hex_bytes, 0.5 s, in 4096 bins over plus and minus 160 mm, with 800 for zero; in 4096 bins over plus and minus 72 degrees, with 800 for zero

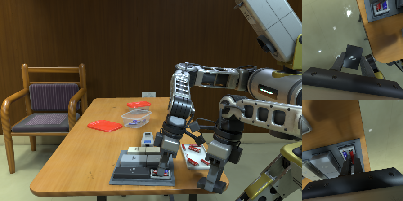R 30 402 760, -26 97 1, -5 0 -100, 9. L 162 374 641, -20 98 2, 51 9 86, 45. Base. Camera 438, 0 23 97, 100 0 0

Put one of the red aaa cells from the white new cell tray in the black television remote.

7FD80385180396D7FDEFD800800800800800800AE4800800800
